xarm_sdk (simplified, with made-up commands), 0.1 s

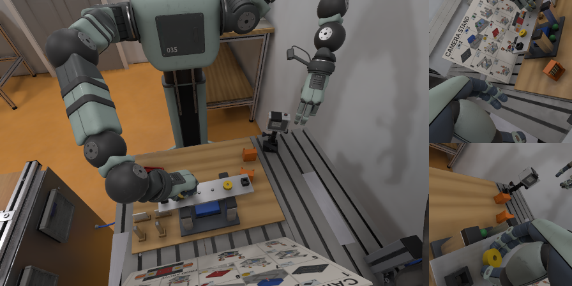R 568 -68 135, -1 0 -100, -45 89 0, 20, tips 13 23 104, 20 56 105, 6 55 105, -8 34 55. L 437 295 224, 0 1 -100, -86 52 0, 44, tips 13 -11 104, 20 -68 105, 5 -68 105, -8 -34 55. Base. Camera 844 -40 635, -65 13 -75, 20 98 0
right.set_servo_cartesian([567.5, -67.6, 134.9, 179.9, -0.4, -153.3])
right.set_gripper_position(206)
right.move_thumb(12.8, 23.1, 104.3)
right.move_index(19.8, 55.7, 105.2)
right.move_middle(5.6, 54.9, 105.0)
right.move_ring(-8.1, 33.6, 55.1)
left.set_servo_cartesian([437.1, 294.6, 224.0, 179.8, 0.4, -121.1])
left.set_gripper_position(468)
left.move_thumb(12.7, -10.8, 104.2)
left.move_index(20.2, -68.0, 105.4)
left.move_middle(5.1, -67.6, 104.7)
left.move_ring(-8.2, -34.1, 55.1)
base.move(0.0, 0.0, 0.0)

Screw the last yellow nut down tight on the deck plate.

right.set_servo_cartesian([567.0, -68.5, 135.2, 179.9, -0.5, -166.8])
right.set_gripper_position(5)
right.move_thumb(15.8, 52.1, 91.3)
right.move_index(17.8, 41.7, 100.2)
right.move_middle(4.6, 41.9, 99.0)
right.move_ring(-8.1, 33.6, 52.1)
left.set_servo_cartesian([436.1, 294.0, 224.6, 179.8, 0.4, -121.1])
left.set_gripper_position(470)
left.move_thumb(13.0, -10.7, 104.2)
left.move_index(20.1, -68.2, 105.4)
left.move_middle(5.1, -67.8, 104.7)
left.move_ring(-8.2, -34.1, 55.2)
